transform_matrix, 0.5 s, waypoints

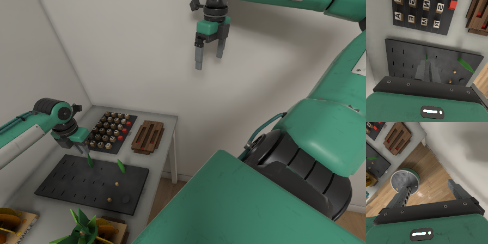R 410 -527 402, 0 0 -100, 0 -100 0, 110. L 644 -76 116, 0 0 -100, -85 -53 1, 13. Base. Camera 110 -63 654, 47 -52 -71, -74 -67 0
right matrix: 1.000 0.001 -0.003 0.410 0.001 -1.000 0.004 -0.527 -0.003 -0.004 -1.000 0.402; gripper: 0.110
left matrix: 0.528 -0.850 -0.005 0.644 -0.850 -0.528 -0.005 -0.076 0.001 0.007 -1.000 0.116; gripper: 0.013
base: 0.000 0.000 0.000

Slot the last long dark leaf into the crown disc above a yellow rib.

right matrix: 1.000 0.003 -0.004 0.409 0.003 -1.000 0.005 -0.526 -0.004 -0.005 -1.000 0.402
left matrix: 0.525 -0.851 0.001 0.644 -0.851 -0.525 -0.007 -0.076 0.006 0.003 -1.000 0.072
